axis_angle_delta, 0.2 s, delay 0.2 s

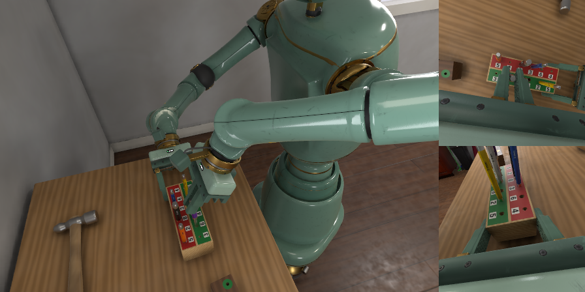R 534 202 33, -4 92 -39, 100 4 1, 70. L 522 320 136, 49 2 -87, 4 -100 1, 10. Camera 540 654 620, -17 -69 -70, -96 28 -4

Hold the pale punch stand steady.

right position: 0.0 0.0 0.0; rotation: 0.00 -0.83 0.56 0.1; gripper: 6.0
left position: 0.2 -0.1 6.6; rotation: 0.56 -0.78 0.28 0.1; gripper: 0.0
